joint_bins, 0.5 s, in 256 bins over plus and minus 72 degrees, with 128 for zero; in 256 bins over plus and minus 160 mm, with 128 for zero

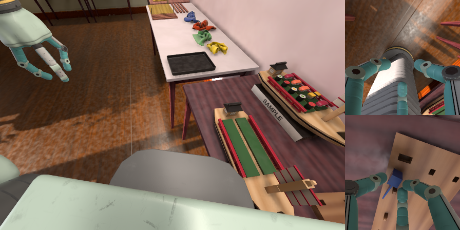R joints 86 102 -104 72 -109 87 -54, 211 -745 68, 0 0 -100, -100 4 0, 21, tips 0 -38 146, 8 4 147, -7 4 147. L joints 128 69 -97 110 -126 147 -19, 368 390 359, 0 0 -100, 100 -6 0, 46, tips 0 31 146, 27 -16 147, -26 -16 147. Torso joints 361. Base. Camera 96 9 586, 58 8 -81, 14 -99 0

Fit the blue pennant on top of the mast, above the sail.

128 128 126 127 130 126 128 32 128 131 129 128 128 128 128 128 128 128 128 128 128 128 128 128 83 128 128 128 128 128 128 128 128 128 128 128 128 128
